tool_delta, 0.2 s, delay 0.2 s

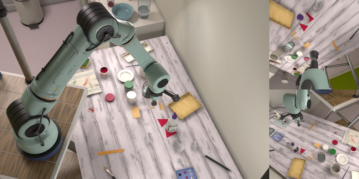R 107 1144 730, 0 100 0, -21 0 -98, 40. Camera 1403, 1 82 58, 100 -2 0

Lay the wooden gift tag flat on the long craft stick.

R462465550500500500500
